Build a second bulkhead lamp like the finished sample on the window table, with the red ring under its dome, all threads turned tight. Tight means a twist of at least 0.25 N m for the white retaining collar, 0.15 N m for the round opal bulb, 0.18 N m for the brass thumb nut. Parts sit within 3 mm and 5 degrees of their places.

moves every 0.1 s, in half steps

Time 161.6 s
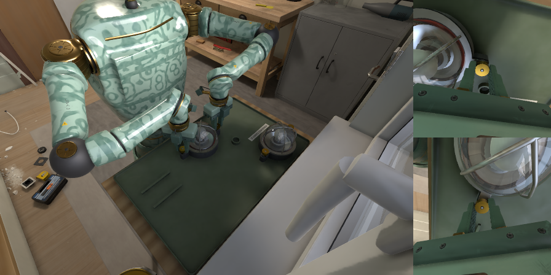C548 R480650368500600500594500466024e425596319 L513650397500600500580500560024e559582452

R501498502500612500500 L499498503500612500500
R500498500500614500500e505478498 L499498503500612500500
R500498500500612500500 L498498501500612500500
R500498500500604500500 L497498499500604500500
R500498500500582500500 L496500500500582500500
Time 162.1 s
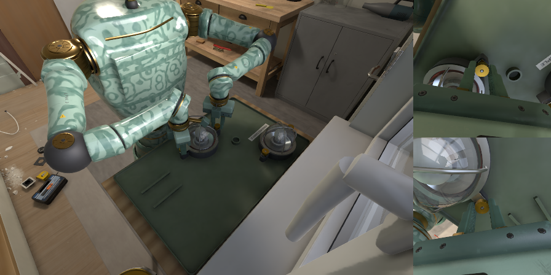C548 R480650368500600500521500402025e427589318 L513650397501600499594499465024e558588453

R500498500500556500500 L496500502500556500500
R498498501500532500500 L495500502501532502500
R498498501500516500500 L495500502501518502500
R498498501500508500500 L495500502500510500500
R498498501500506500500 L495500502500508500500
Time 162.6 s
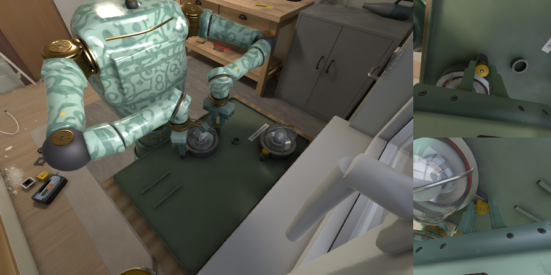C548 R480650368500600500498500400025e427587318 L513650397501600499583499444025e558589454

hold
R498498501500502500500
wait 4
R496498502
hold
hold
R496498502500510500500 L495500502501510502500
